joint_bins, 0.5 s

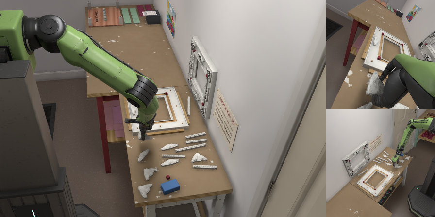R joints -53 53 87 -3 64, 169 -468 95, -6 5 -100, 98 -21 -6, 24, tips 15 20 124, 15 73 125, 7 44 63, -10 42 56. Torso joints 920. Base. Camera -912 -353 1171, 75 -14 -64, -16 -99 3

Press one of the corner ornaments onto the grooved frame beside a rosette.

126 130 132 124 129 22 128 128 128 128 128 128 128 128 128 128 128 128 128 184 131 152
